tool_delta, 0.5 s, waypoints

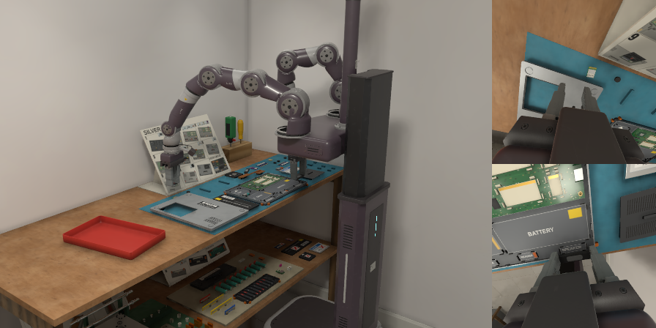R 227 728 2186, 2 100 1, 62 -2 79, 59. L -296 694 2000, -1 100 0, 48 0 88, 34. Base. Camera 785, 0 30 95, 100 0 0

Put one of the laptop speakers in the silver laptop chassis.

R499497519502500500494 L500501500500500500500 B500500500
